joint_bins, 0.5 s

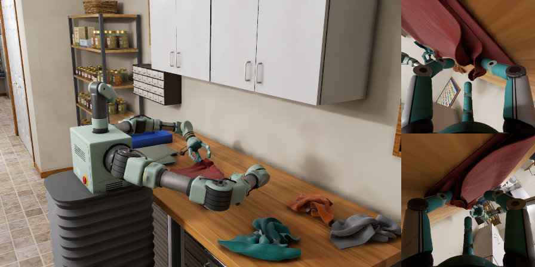R joints 74 60 -78 86 -67 80 57, 510 -232 54, 0 82 -57, -38 52 76, 68, tips 0 -42 147, 36 21 147, -36 21 147. L joints 86 35 -98 53 -54 83 46, 631 149 54, 0 -82 -57, 38 53 -76, 58, tips 0 37 146, 32 -19 146, -32 -19 146. Torso joints 387. Base. Camera -447 -1469 765, 53 80 -28, 84 -55 1

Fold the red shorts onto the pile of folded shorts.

138 122 122 110 118 145 127 121 128 128 128 128 128 128 128 128 128 134 121 120 103 120 148 121 74 128 124 127 122 131 127 134 132 127 128 128 128 128
